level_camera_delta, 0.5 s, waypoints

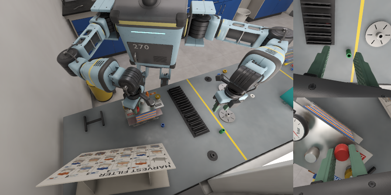R -70 565 332, 0 100 0, -38 0 -93, 25. L 332 564 323, 0 100 0, 99 0 17, 44. Base. Camera 726, -3 82 57, 100 4 0

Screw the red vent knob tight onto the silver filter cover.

R500500500499628500475 L499500500501500499500 B499500500
